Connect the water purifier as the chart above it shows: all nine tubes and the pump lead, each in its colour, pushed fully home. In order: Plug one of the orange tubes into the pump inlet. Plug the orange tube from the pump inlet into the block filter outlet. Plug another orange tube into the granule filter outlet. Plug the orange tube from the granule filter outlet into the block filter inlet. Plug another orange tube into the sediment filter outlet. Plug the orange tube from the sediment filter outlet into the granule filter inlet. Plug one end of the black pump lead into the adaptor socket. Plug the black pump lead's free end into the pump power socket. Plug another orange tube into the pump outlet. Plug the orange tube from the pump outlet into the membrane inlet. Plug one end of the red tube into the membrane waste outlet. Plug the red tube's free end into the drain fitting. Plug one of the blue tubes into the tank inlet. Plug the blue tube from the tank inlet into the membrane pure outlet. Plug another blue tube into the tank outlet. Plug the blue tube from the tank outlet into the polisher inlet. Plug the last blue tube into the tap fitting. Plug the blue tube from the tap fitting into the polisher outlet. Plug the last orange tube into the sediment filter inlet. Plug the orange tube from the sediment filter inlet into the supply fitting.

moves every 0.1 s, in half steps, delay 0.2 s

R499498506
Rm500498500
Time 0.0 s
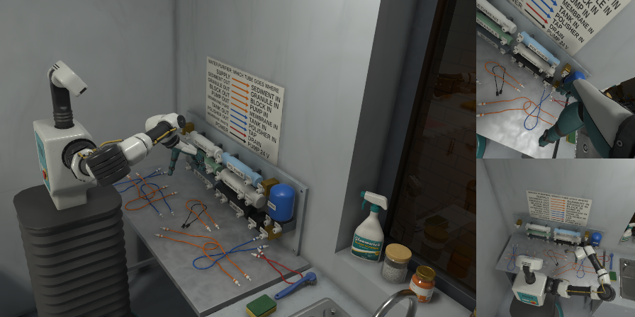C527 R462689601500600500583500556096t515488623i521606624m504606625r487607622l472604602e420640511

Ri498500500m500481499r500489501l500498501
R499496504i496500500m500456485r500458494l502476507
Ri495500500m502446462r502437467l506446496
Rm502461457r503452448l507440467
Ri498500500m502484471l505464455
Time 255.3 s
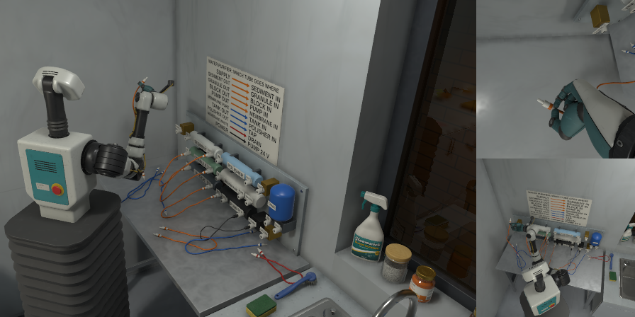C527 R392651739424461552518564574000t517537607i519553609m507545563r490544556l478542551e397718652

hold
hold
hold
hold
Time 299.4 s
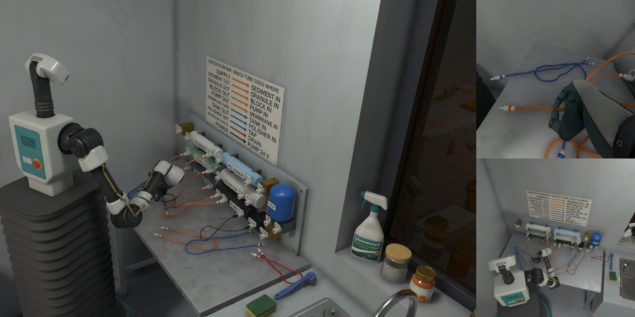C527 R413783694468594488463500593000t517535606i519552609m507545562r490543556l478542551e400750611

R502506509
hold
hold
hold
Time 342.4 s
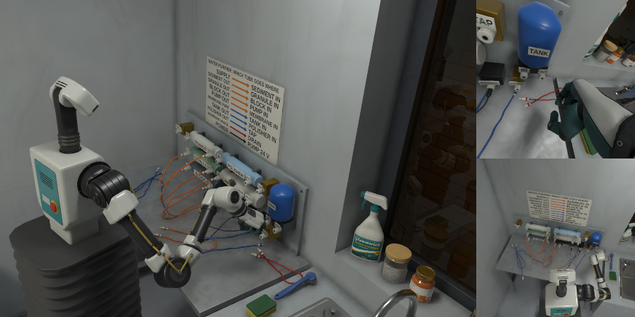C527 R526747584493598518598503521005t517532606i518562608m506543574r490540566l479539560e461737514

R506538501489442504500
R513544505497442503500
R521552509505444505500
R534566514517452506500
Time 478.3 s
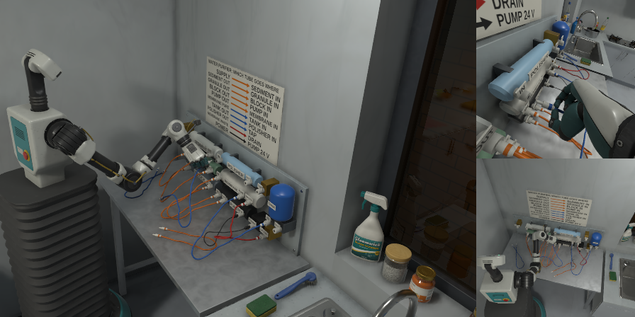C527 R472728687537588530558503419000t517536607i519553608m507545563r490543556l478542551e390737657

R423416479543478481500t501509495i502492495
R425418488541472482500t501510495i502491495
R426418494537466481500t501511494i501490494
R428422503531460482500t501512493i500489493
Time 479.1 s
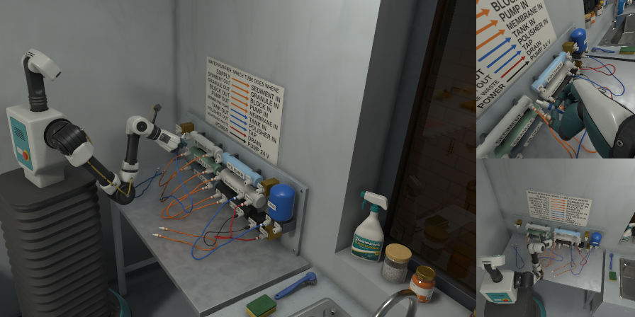C527 R444698687524556580591517461000t517536607i519552608m507545563r490543556l478542551e390744642

R488442534485446486500i502489493
R481412533491450484500
R468398532500456484500
R460398532507460487500
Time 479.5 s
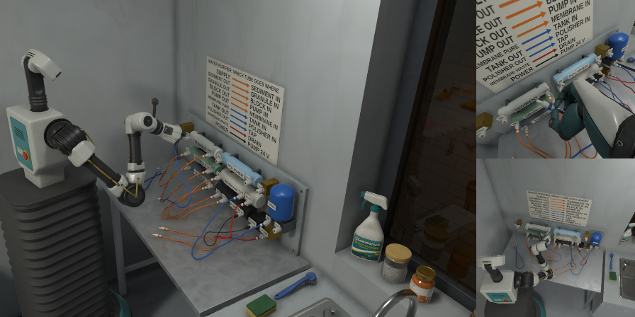C527 R441690693501562578600507494000t517536607i519552608m507545563r490543556l478542551e408732629

R452400534515462489500
R444402531516466491500
R438404530518466494500
R432410528518466494500
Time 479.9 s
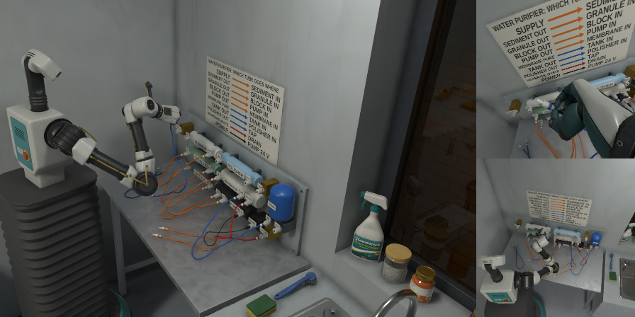C527 R431670699484559579597496523000t517536607i519552608m507545563r490543556l478542551e418718631

R427416523518466494500
R422416518516464493500
R419420513513464495500
R414424508513466495500
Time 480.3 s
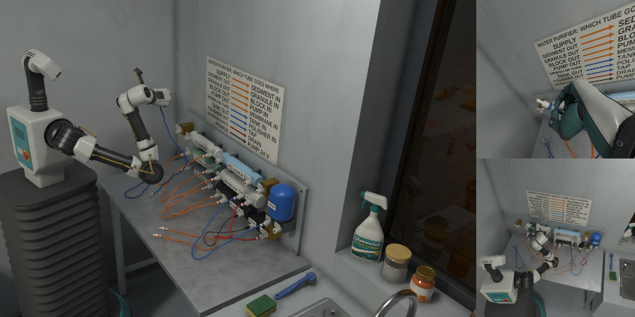C527 R416651704466550580588488545000t517536607i519552608m507545563r490543556l478542551e423708639

R415432504514466493500
R422440499511470494500
R445446500508474500500
R467452503503480503500t501511494i502490494
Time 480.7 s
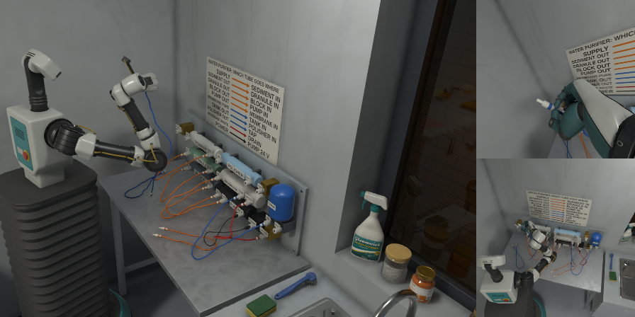C527 R399637704449545573574478564000t517536607i519552608m507545563r490543556l478542551e424699648

R485464503501486504500t501510495i502491495
R493476503t501506497i501494497
R498488502500498502500
hold
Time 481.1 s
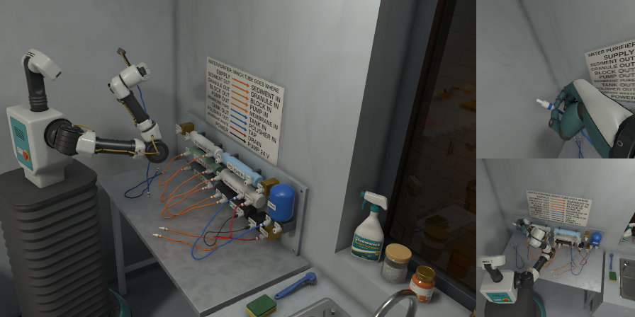C527 R393628704439542567565478573000t517536607i519552608m507545563r490543556l478542551e425693651

hold
hold
hold
R495498503
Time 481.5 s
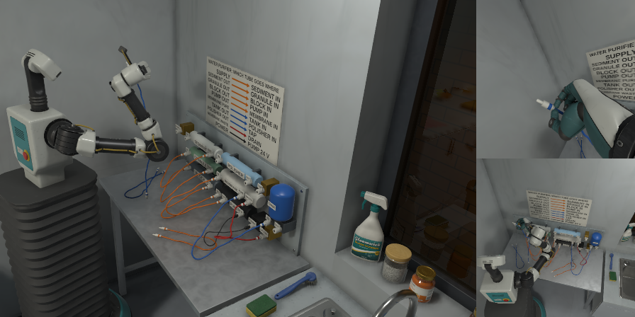C527 R393628704439542567565479573000t517536607i519552608m507545563r490543556l478542551e425692651

hold
hold
hold
hold
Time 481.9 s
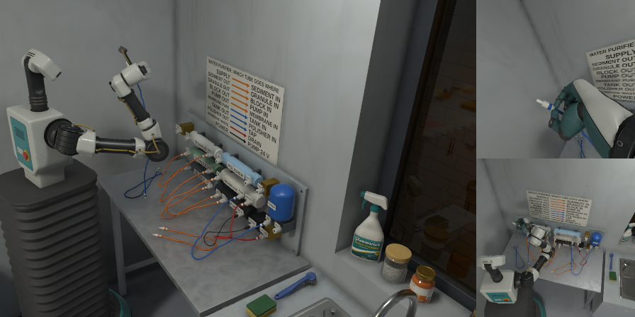C527 R393628705439542567565479573000t517536607i519552608m507545563r490543556l478542551e424693651

hold
hold
hold
hold
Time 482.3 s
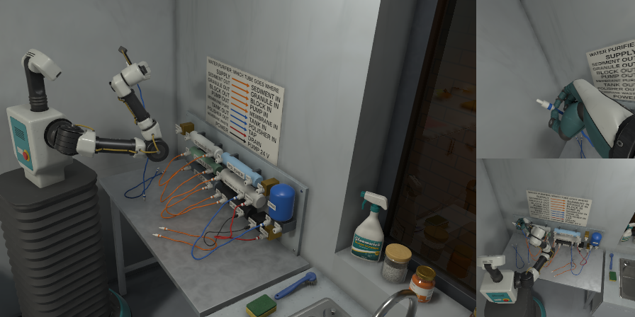C527 R393628705439542567565479573000t517536607i519552608m507545563r490543556l478542551e424693651

hold
hold
hold
hold
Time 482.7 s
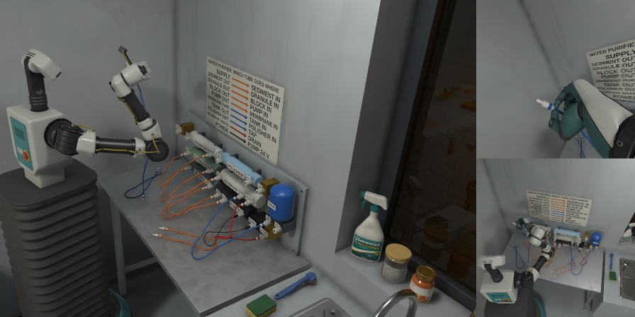C527 R393628705439542567565479573000t517536607i519552608m507545563r490543556l478542551e424693651

hold
hold
hold
hold
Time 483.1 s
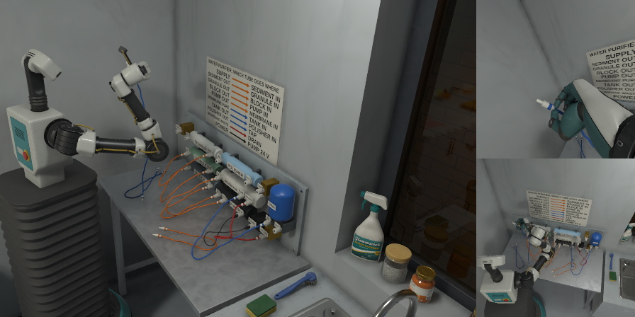C527 R393628705439542567565479573000t517536607i519552608m507545563r490543556l478542551e424693651

hold
hold
B499497500
B498490500
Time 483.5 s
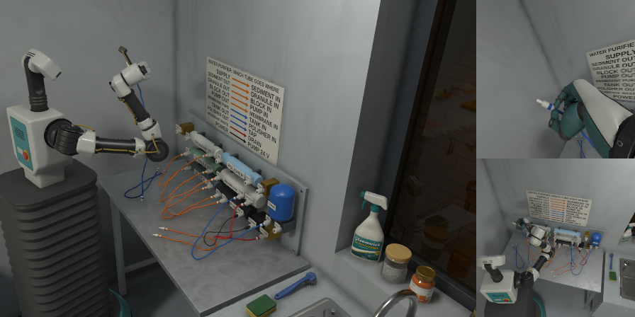C527 R393628705439542567565479573000t517536607i519552608m507545563r490543556l478542551e424693651

B496480499
R502498492 B494471499
B492465499
B492462499
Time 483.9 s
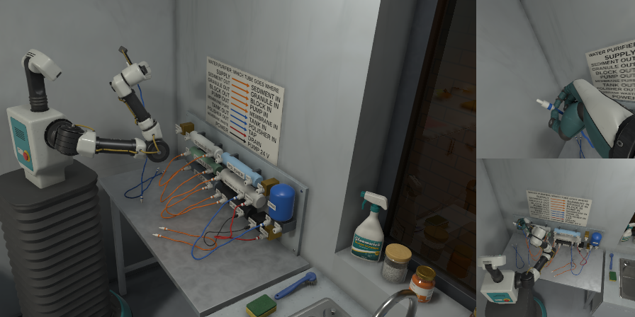C527 R396628699439542567565479573000t517536607i519552608m507545563r490543556l478542551e430693643

B492462499
B493467499
B495475500
B497485500
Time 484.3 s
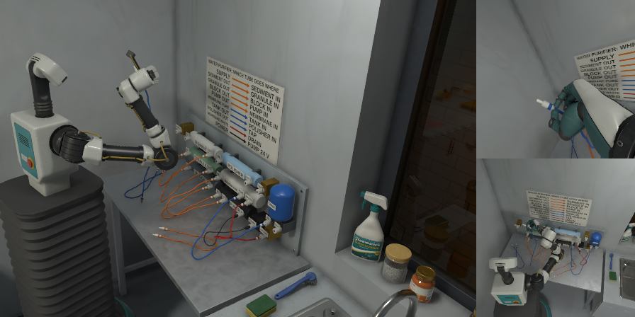C527 R408628684439542567566479572000t517536607i519552608m507545563r490543556l478542551e439693631

hold
hold
hold
hold
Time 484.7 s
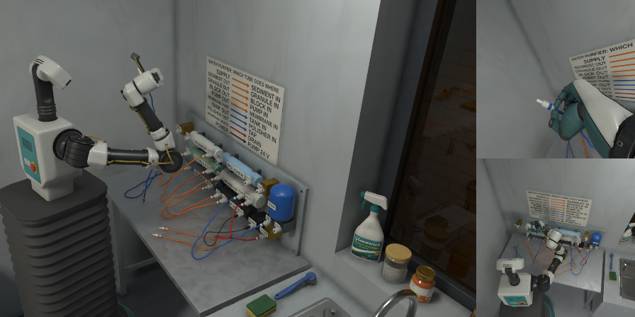C527 R409628681439542567565479573000t517536607i519552608m507545563r490543556l478542551e440693631

hold
hold
hold
hold
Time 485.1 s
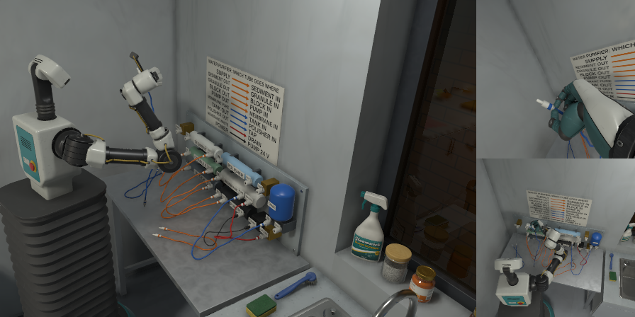C527 R409628682439542567565479573000t517536607i519552608m507545563r490543556l478542551e441693628

hold
hold
hold
hold
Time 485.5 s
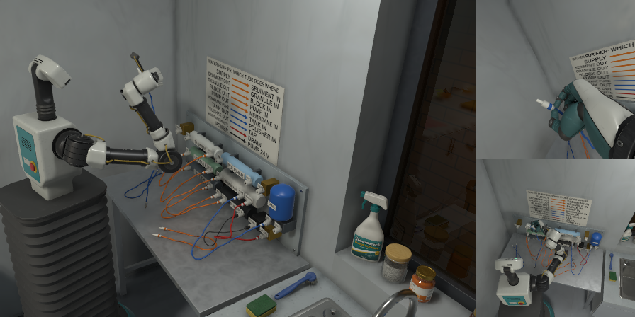C527 R409628682439542567565479573000t517536607i519552608m507545563r490543556l478542551e441693629

hold
hold
hold
hold
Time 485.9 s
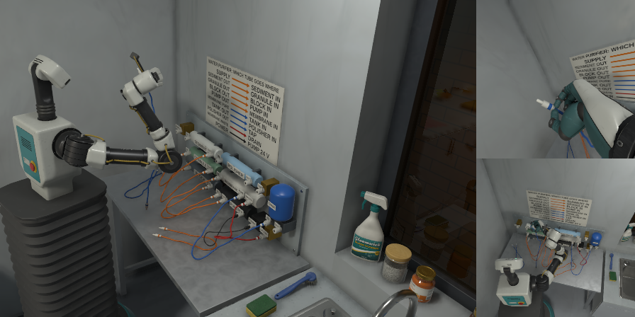C527 R409628682439542567565479573000t517536607i519552608m507545563r490543556l478542551e441693628

hold
hold
hold
hold
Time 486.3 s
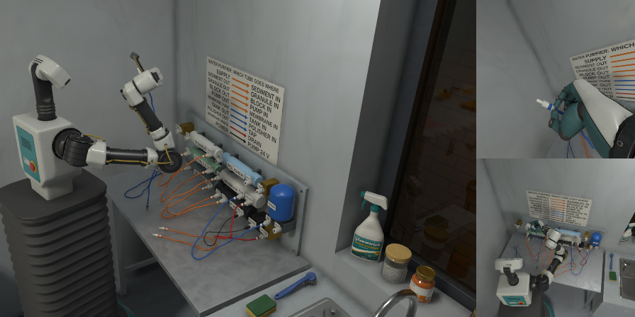C527 R409628682439542567565479573000t517536607i519552608m507545563r490543556l478542551e441693628

hold
R511506488491502496500
R531518472481502492500
R553528452471502494500
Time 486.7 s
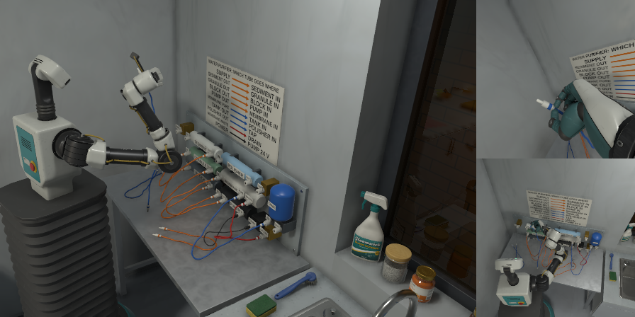C527 R410628682439543567565479573000t517536607i519552608m507545563r490543556l478542551e442692626

R570538440461498500500
R578544435458494513500t501508496i502493496
R580546435461490526500t501509495i502492495
R577548437467490538500t501510494i501491494
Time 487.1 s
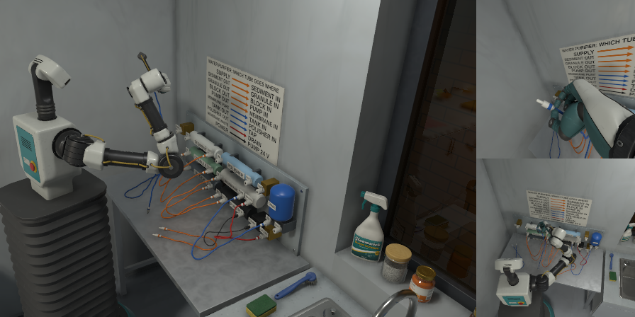C527 R425638669438559552564500576000t518536607i520552609m507545563r490543556l478542551e447687601

R577552437473492541500t501512494i499490494
R575558439476498536500t501513493i499490493
R572562440478504528500i501489493
R570568444478510516500
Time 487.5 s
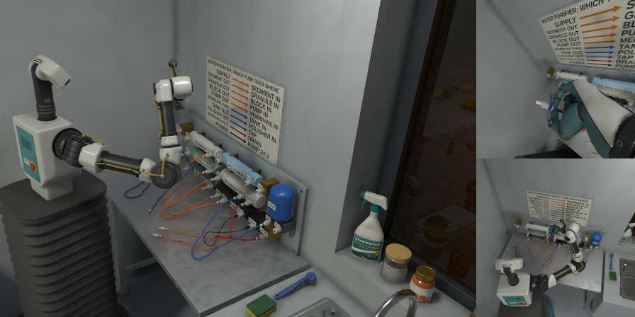C527 R440648656422549538556530577000t517536607i519552608m507545563r490543556l478542551e445686579

R566570449478514506500
R566574451477516503500
R564574452477518501500
R564574452479516502500
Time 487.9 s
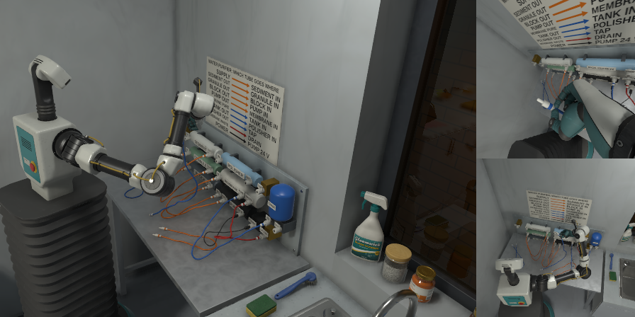C527 R455663644419546537558548566000t517536607i519552608m507545563r490543556l478542551e440684564

R566574451481516502500
R566576451483516504500
R564576452487516505500
R566578453490516506500
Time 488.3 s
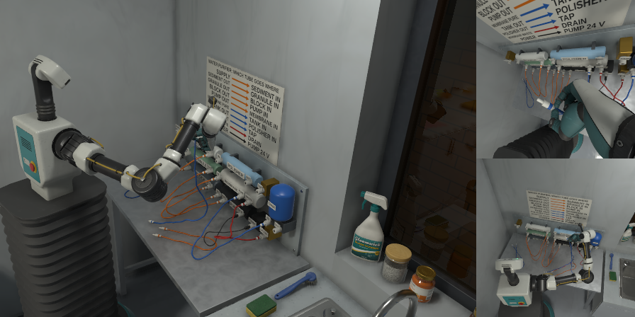C527 R470680633422549540563558551000t517536607i519552608m507545563r490543556l478542551e436681556

R564578452492518507500
R562576452493520505500
R562576450489522502500
R557576447479526495500
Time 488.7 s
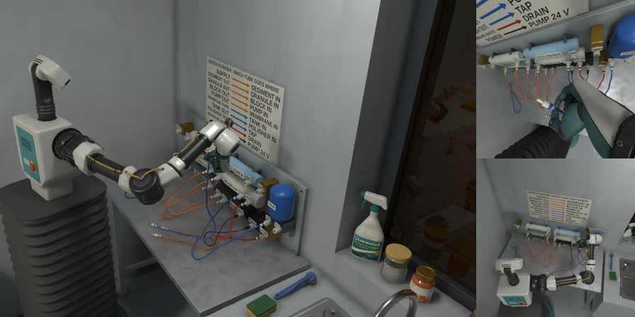C527 R486699622426548547566565537000t517536607i519552608m507545563r490543556l478542551e435683555

R550574448466528488500
R540564449455526482500
R530558457447524478500
R525552458444522474500
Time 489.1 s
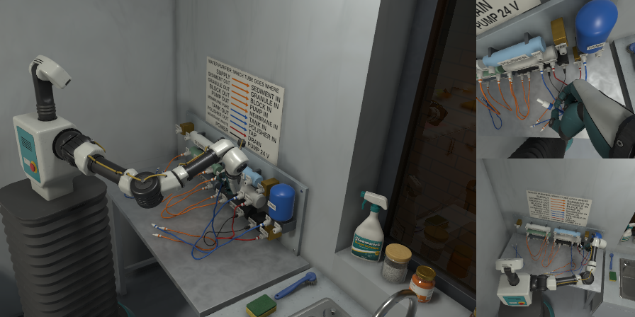C527 R498714611437559550573567514000t517536607i519552608m507545563r490543556l478542551e434686555

R523552460445522472500
R523552458447524470500
R523554458452524467500
R523556458457522464500
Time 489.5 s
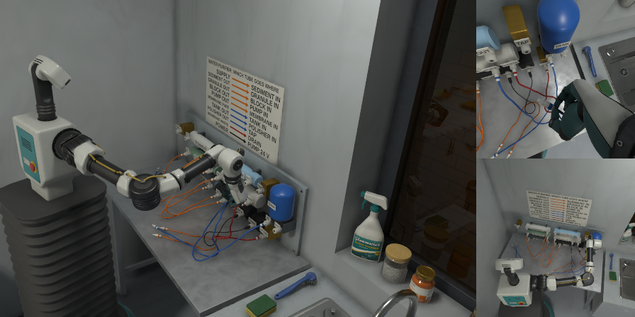C527 R505728601457585530583550477000t517536607i519552608m507545563r490543556l478542551e433688553

R523554458463522463500
R525556458470524459500
R529562459476526452500
R537562469490528451500
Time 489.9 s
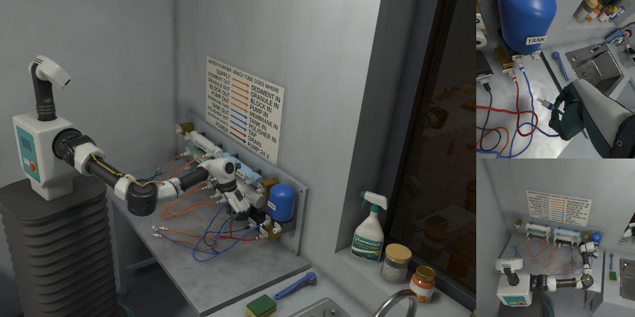C527 R512741591485599507586517452000t517536607i519552608m507545563r490543556l478542551e430695552

R548560486510530453500
R558552508527534459500
R565544531539536470500
R559532541537532481500
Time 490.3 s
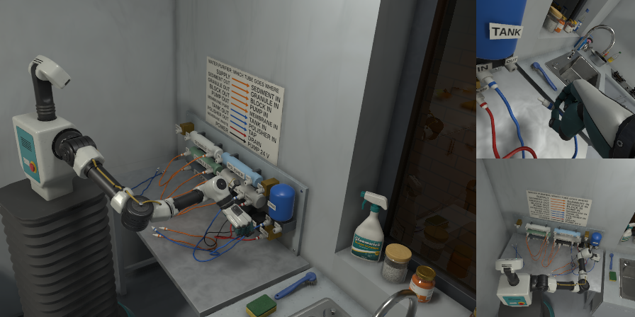C527 R523754585519598505574489434000t517536607i519552608m507545563r490543556l478542551e424716559

R543518538527524489500
R529506527518514494500
R520500519
R512496513502502498500t502511494i502490494
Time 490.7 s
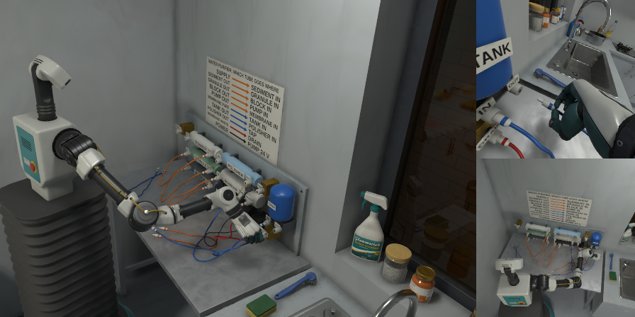C527 R536760593533592522557499418000t517536607i519552608m507545563r490543556l478542551e427724577

R507494508t501507496i501493496
R501496504t501506497i501494497
hold
hold
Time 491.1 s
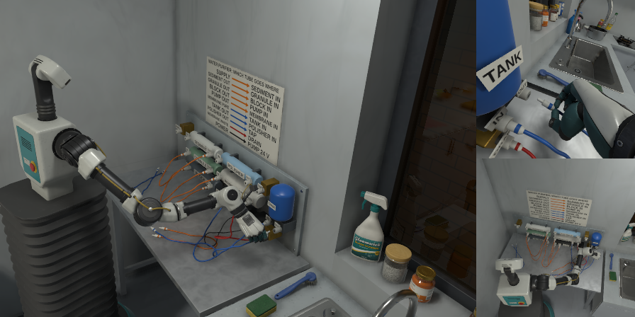C527 R538761594533591523556500417000t517536607i519552608m507545563r490543556l478542551e429724582

hold
hold
R498494500
R498492500
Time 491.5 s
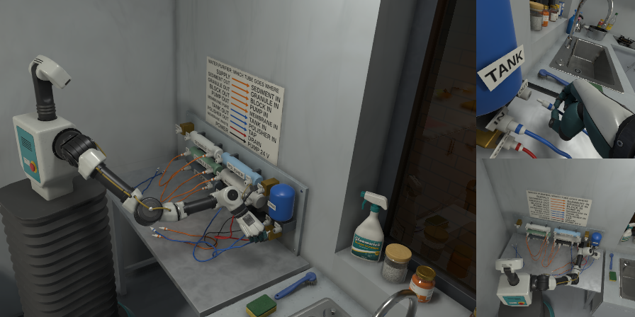C527 R538761595534591523556500417000t517536607i519552608m507545563r490543556l478542551e429724582

hold
hold
R498498500
R505502503
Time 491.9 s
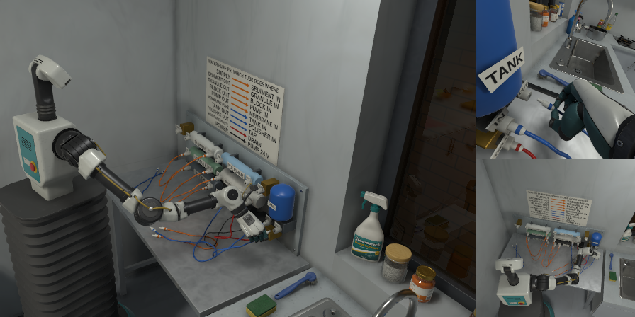C527 R538760594534591523556500417000t517536607i519552608m507545563r490543556l478542551e429724582

R510506508
R514504511
R512498511
R510492508
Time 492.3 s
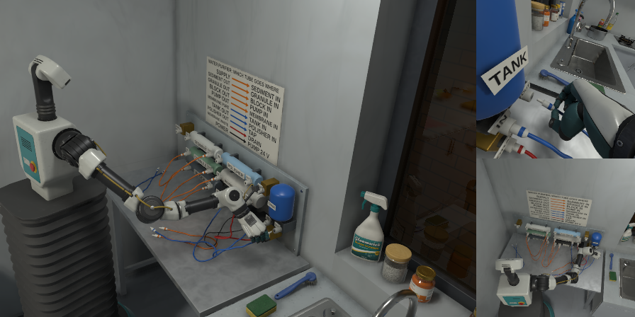C527 R541762596533591523557500418000t517536607i519552608m507545563r490543556l478542551e430724586

R508492508
R505494507
R503494505
R503490505t501508496i501493496
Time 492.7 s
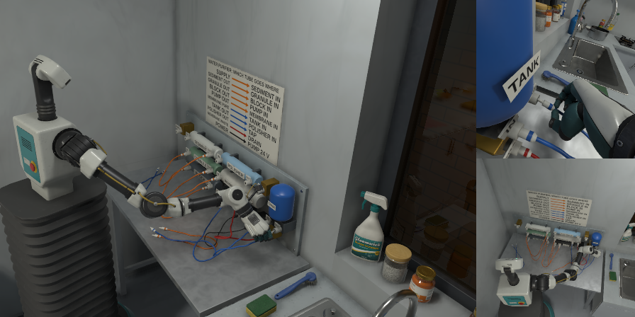C527 R543762597533592523556500417000t517536607i519552609m507545563r490543556l478542551e432723591

Rt502509496i502492495
Rt502510495i502491494
Rt502511494i502490493
Rt502512493i501489492
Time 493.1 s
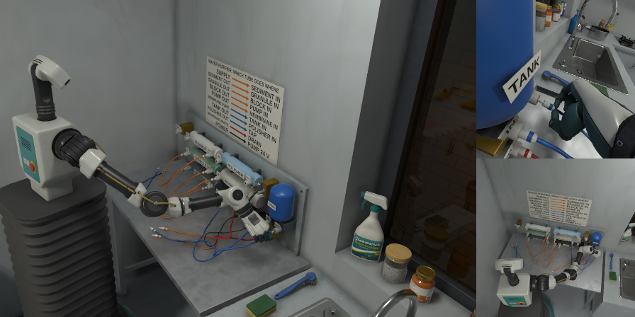C527 R543762597533592523556500417000t517536607i521552609m507545563r490543556l478542551e432722591

Rt502513493
hold
hold
R502488502
R502484502
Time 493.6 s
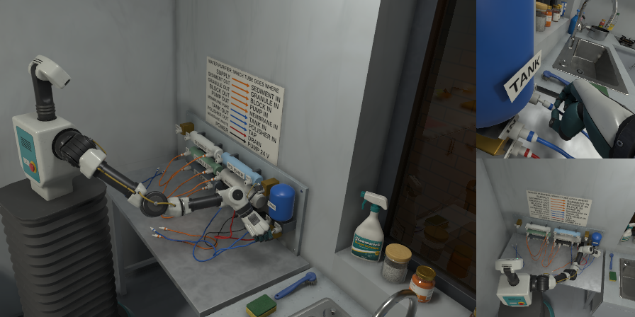C527 R543762597533591523556500417000t517536607i519552608m507545563r490543556l478542551e432722591

R501480504
R503478505
R503478505
R505484505
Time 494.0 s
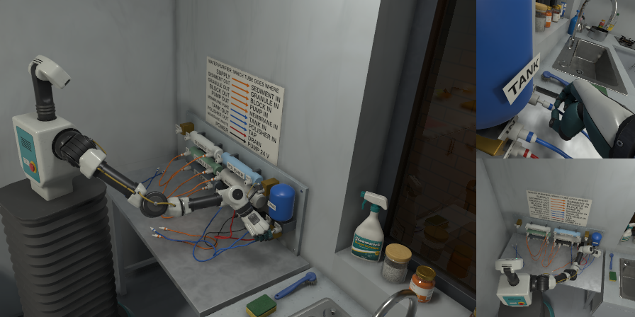C527 R543760597533592523556500417000t517536607i519552608m507545563r490543556l478542551e432722590

R507492508
R504488509
R502482511
R504486509
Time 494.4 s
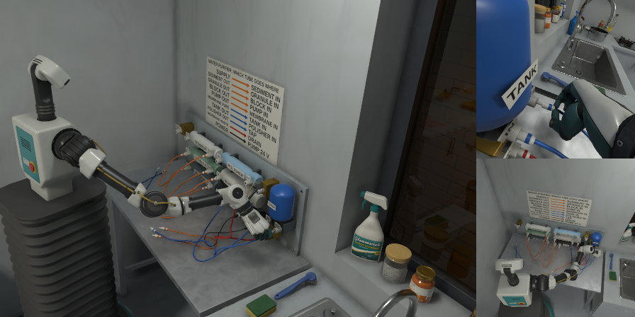C527 R543759596533592523556500417000t516536607i519553608m507545563r490543556l478542551e433722590

hold
R506494510
hold
hold
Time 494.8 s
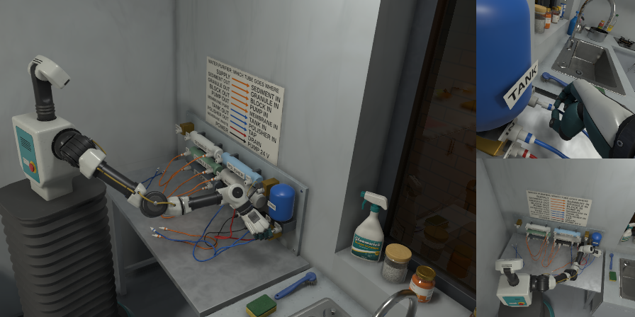C527 R543759596533592523556500417000t516536607i519553608m507545563r490543556l478542551e433722590

R504490509
hold
R505490507
R497490503
R490492500
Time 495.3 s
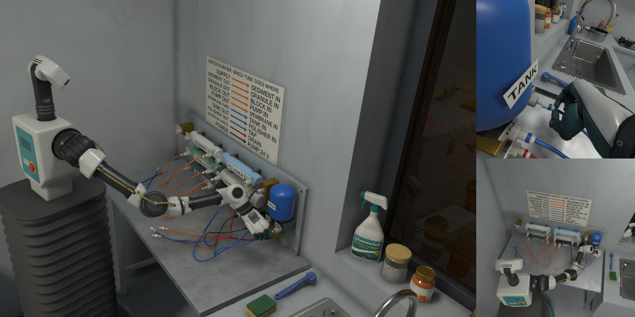C527 R543759596533592523556500417000t516536607i519553608m507545563r490543556l478542551e433722590

R490504500
R492516500t502511494i502490494
R499510504t502507496i502493496
R505498507t501506497i501494497
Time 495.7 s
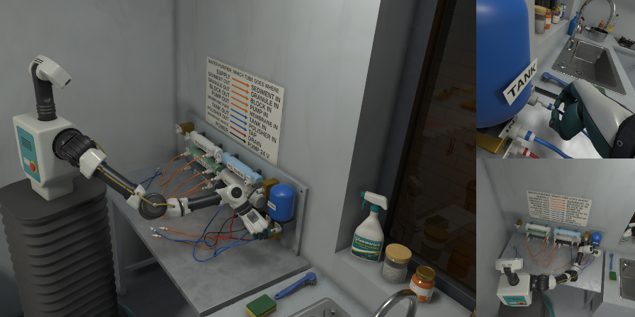C527 R542760597534591523557500418000t517537607i519552608m507545563r490543556l478542551e431723588

R507492508
R506492510t501508496i500493495
Rt502509496i502492495
Rt502510495i502490494
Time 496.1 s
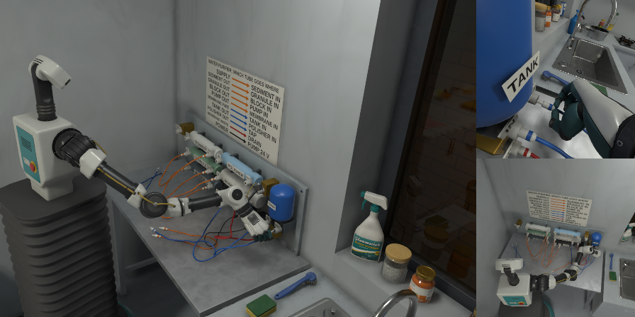C527 R543761597533591523556500417000t516536607i519553609m507545563r490543556l478542551e432722591

Rt502511494
Rt502512493i500488492
Ri501488492
hold
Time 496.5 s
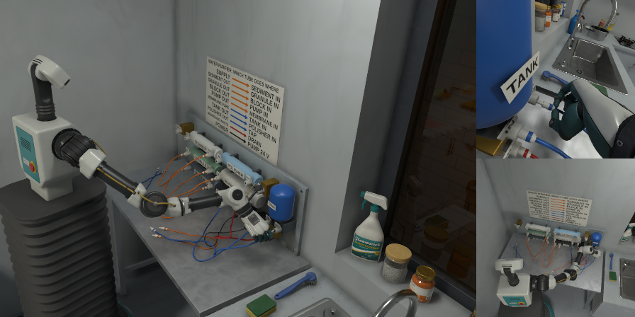C527 R543761597533592523556500417000t516537607i520553609m507545563r490543556l478542551e432722591

R503490507
R496490501
R488492497
R491496496
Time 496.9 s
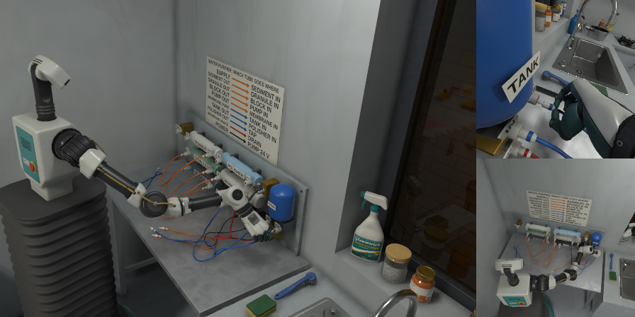C527 R543761597533591523556500417000t516537607i520553608m507545563r490543556l478542551e432723590

Rt502511495i501490494
R502496500t502507497i501493496
R507494506t501506497i500494497
R507492508
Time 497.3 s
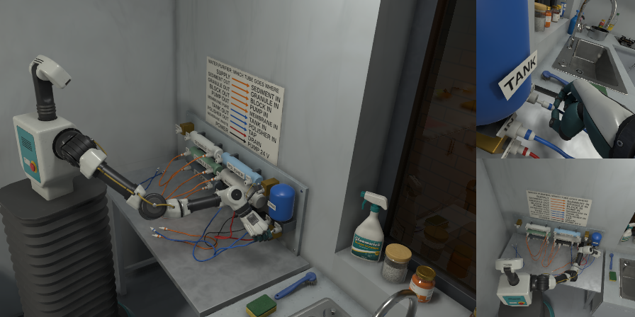C527 R542761596534591523556500417000t517536607i520553609m507545563r490543556l478542551e432723589

R505492507i500493496
R503492507t502508496i502492495
Rt502510495i502491494
Ri502490493
